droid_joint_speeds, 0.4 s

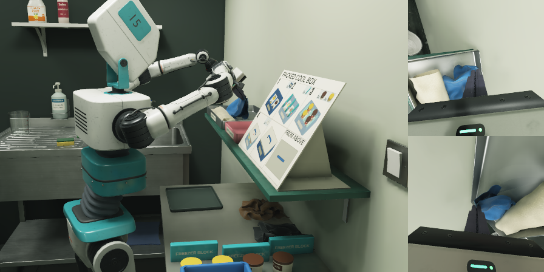R joints 111 4 -94 62 -105 48 -15, 701 112 428, 75 42 -52, -64 26 -72, 3. L joints 115 29 -97 58 -83 61 -81, 740 196 426, 68 -22 -70, 65 -26 71, 2. Torso joints 401. Base. Camera -367 -1335 673, 50 83 -24, 86 -51 1

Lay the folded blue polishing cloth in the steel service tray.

[-0.14, -0.06, 0.07, -0.34, 0.20, -0.05, -0.35, 1.00, -0.13, -0.34, 0.04, -0.60, 0.10, 0.09, -0.32, 1.00, 0.000, 0.000, 0.000, 0.000]
